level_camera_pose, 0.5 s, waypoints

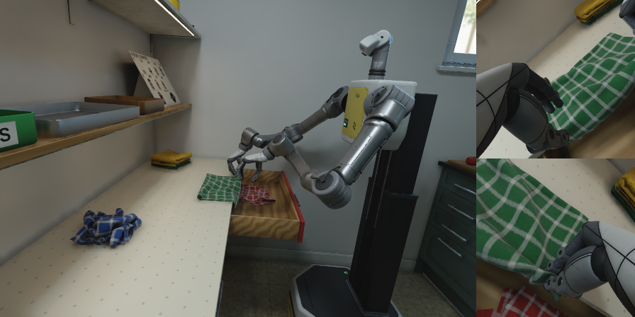R 27 481 1433, 24 97 -1, -97 24 4, 0, tips 16 39 136, 26 53 135, 6 55 137, -11 52 131. L 72 410 1176, -17 98 4, 96 18 -21, 35, tips 14 -25 134, 25 -76 136, 7 -76 135, -11 -77 131. Base. Camera 1313, 2 26 97, 100 -7 0
R507620608524597499403524504000t500500500i500500500m500500500r500500500 L518602544483598504596518479035t500500500i500500500m500500500r500500500 B500500500

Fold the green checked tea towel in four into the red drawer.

R506622608524597499403524504000t502516494i497492496m499492496 L518602544483599504596517479035t500501501r500501500 B501500500
